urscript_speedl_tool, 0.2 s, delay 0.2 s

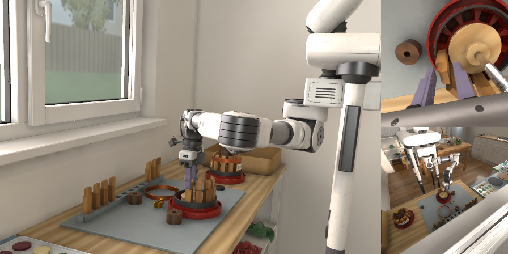R 16 370 1234, -1 100 0, 38 0 93, 28. Base. Camera 494, 1 14 99, 100 -5 0

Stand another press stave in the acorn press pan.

speedl(in_tool([0.101, -0.020, -0.114, 0.00, -0.01, -0.56]), a=5)
rq_move(191)
set_base([0.000, 0.000, 0.00])
